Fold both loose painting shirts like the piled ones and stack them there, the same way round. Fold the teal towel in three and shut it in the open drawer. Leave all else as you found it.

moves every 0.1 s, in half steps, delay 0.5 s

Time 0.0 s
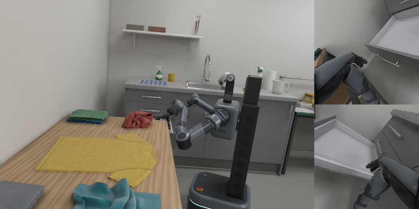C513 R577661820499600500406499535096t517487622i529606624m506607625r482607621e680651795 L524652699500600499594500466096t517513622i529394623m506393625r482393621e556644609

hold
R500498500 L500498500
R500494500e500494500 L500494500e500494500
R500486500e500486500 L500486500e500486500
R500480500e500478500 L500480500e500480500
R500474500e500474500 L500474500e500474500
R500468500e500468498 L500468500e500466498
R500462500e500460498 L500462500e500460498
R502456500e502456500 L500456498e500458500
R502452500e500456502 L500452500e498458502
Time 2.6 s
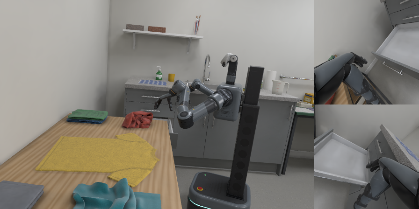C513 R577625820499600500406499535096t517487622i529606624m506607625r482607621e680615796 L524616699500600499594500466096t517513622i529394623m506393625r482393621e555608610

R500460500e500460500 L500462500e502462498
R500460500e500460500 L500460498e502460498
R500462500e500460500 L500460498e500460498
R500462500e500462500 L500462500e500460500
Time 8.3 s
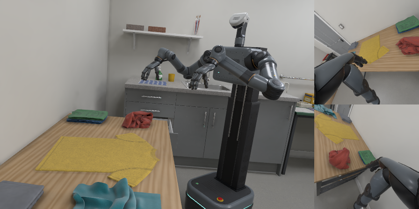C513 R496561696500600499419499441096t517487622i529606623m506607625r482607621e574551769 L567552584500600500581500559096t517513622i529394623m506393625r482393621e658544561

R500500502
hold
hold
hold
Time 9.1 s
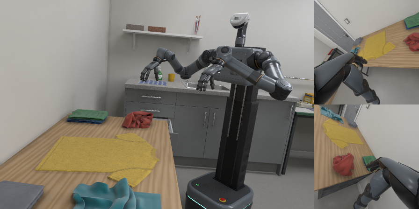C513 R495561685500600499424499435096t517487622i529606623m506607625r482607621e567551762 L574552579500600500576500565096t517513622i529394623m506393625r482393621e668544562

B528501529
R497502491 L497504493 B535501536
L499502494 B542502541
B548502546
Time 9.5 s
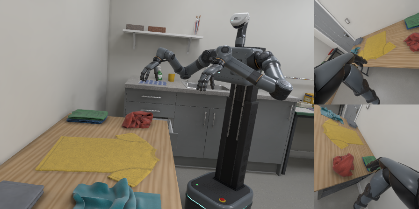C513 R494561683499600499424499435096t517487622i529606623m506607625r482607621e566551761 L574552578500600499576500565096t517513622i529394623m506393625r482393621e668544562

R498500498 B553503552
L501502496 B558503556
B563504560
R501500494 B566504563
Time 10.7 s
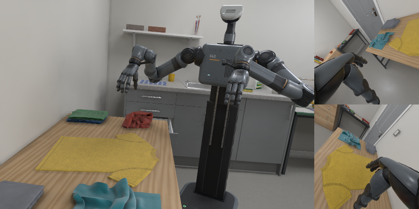C513 R470561558500600499461499408096t517487622i529606623m506607625r482607621e502551667 L588552500501600500539500592096t517513622i529394623m506393625r482393621e679544530

B558504556
B553503550
B548503544
B542502539
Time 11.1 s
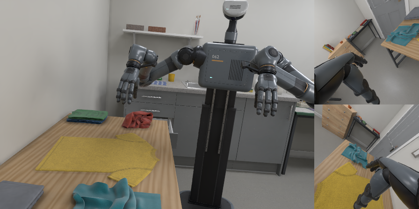C513 R478561501500600499481499402096t517487622i529606623m506607625r482607621e487551613 L606553469501600500519500598096t517513622i529394623m506393625r482393621e689544517

R499498506 B535502533
B528501525
R499498506 B520501518
R497498506 L497498504 B512501510
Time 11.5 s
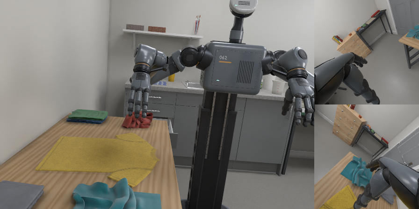C513 R494561457500600500497500400096t517487622i529606623m506607625r482607621e483550567 L625553447501600500502500600096t517513622i529394623m506393625r482393621e699544507

hold
B501501499
B502501493
B504501486
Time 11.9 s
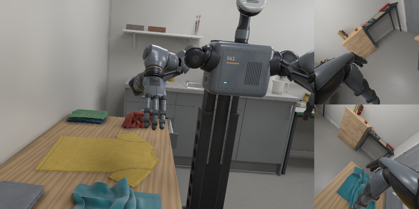C513 R505561435500600500507499400096t517487622i529606623m506607625r482607621e485551539 L637553436501600500493500600096t517513622i529394623m506393625r482393621e706544502

B505501478
R498502498 L499502496 B507501470
B508501463
L496498501 B510500456
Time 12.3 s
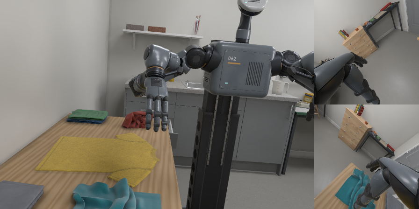C513 R506561431500600499508499400096t517487622i529606623m506607625r482607621e485551535 L638552434501600500492500600096t517513622i529394623m506393625r482393621e707544500

R498500502 B511500450
B513500445
B514500439
B515500433
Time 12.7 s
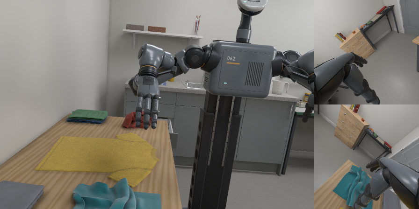C513 R498561435500600499501499400096t517487622i529606623m506607625r482607621e484551539 L630553428501600500499500600096t517513622i529394623m506393625r482393621e703544492

R500500502 L498500502 B516499427
B518499422
R498500502 B518499419
B519499416
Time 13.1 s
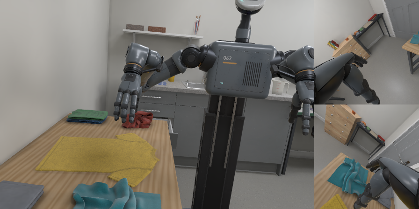C513 R482561446500600499487499401096t517487622i529606623m506607625r482607621e483551550 L611552421501600500513500599096t517513622i529394623m506393625r482393621e693544474

B520499413
B520498411
R500500502 B521498408
B521498408
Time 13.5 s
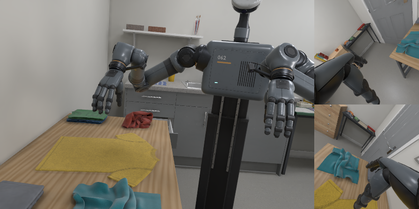C513 R462561466500600499467499406096t517487622i529606623m506607625r482607621e484551566 L583552415501600500533500595096t517513622i529394623m506393625r482393621e675545451

B521498408
B521498408
B521498410
B521498411
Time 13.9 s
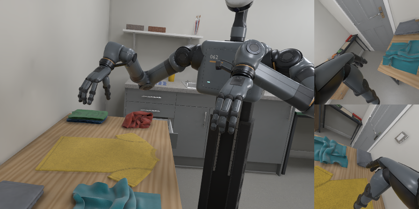C513 R443561494500600499445499416096t517487622i529606623m506607625r482607621e489551586 L549553414501600500555500584096t517513622i529394623m506393625r482393621e648544428

B520498412
B520498415
B519498419
B518498422
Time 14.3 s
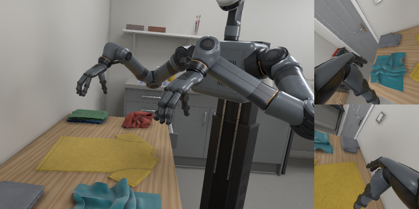C513 R432561527500600499425499433096t517487622i529606623m506607625r482607621e500551604 L514553423501600500574500567096t517513622i529394623m506393625r482393621e613544411

B517498425
B517498431
R500500500 B516498437
B514498441
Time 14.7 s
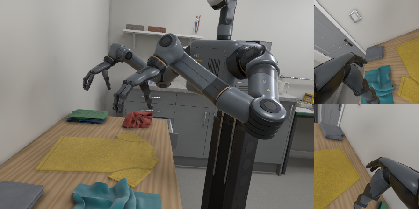C513 R430561557500600499413499451096t517487622i529606623m506607625r482607621e515551619 L486553438501600500587500549096t517513622i529394623m506393625r482393621e575544404

R500500498 B513498447
R502498498 B512499453
B510499460
L500500498 B508499466
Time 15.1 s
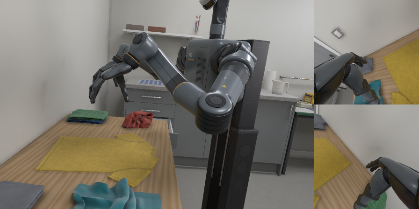C513 R435561590499600499403499474096t517487622i529606623m506607625r482607621e531551629 L461552461500600499596500526096t517513622i529394623m506393625r482393621e542544405

R500500498 B507499471
B506499477
L502500498 B504499484
R498498498 L501500496 B502499491
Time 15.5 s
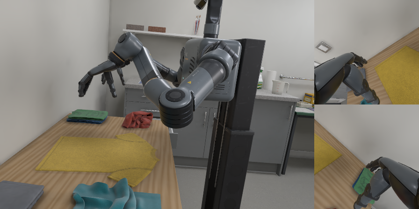C513 R442561611499600500401499490096t517487622i529606623m506607625r482607621e544551633 L447552479500600499599500511096t517513622i529394623m506393625r482393621e518544411

hold
hold
hold
hold
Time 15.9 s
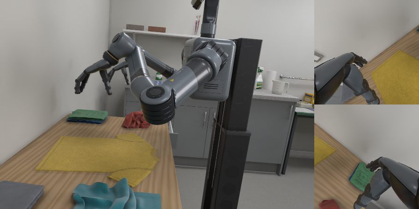C513 R446561620499600500400499497096t517487622i529606623m506607625r482607621e551551635 L442552488500600499600500503096t517513622i529394623m506393625r482393621e505544416

B500500500
R500506500 L500504500
R500518500e500518500 L500518500e500518500
R500532500e500536500 L500534500e500536500
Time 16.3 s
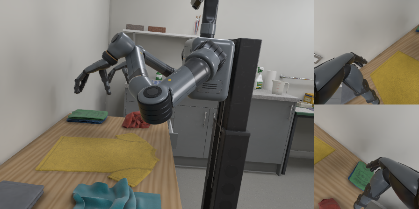C513 R447561621499600500400499499096t517487622i529606623m506607625r482607621e552551636 L441553489500600499600500502096t517513622i529394623m506393625r482393621e503544417

R500546500e500544500 L500546500e502544500
R500550500e504544499 L500550500e504544499
R500548500e502544498 L500548500e502544498
R500540498e500542500 L500540500e500542500
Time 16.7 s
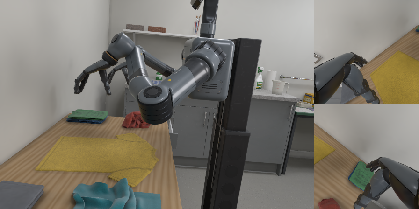C513 R447562621499600500400499499096t517487622i529606623m506607625r482607621e552551635 L441553490500600499600500502096t517513622i529394623m506393625r482393621e503545417

R500540498e500542500 L500540500e500542500
R500536500e498540502 L500536500e498540500
R500526500e495534503 L500526500e494534501
hold
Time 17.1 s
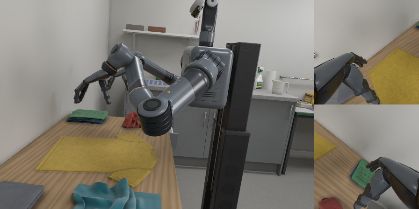C513 R447572621499600500400499499096t517487622i529606623m506607625r482607621e552559635 L441564489500600499600500502096t517513622i529394623m506393625r482393621e504553417

R500500500
hold
hold
hold
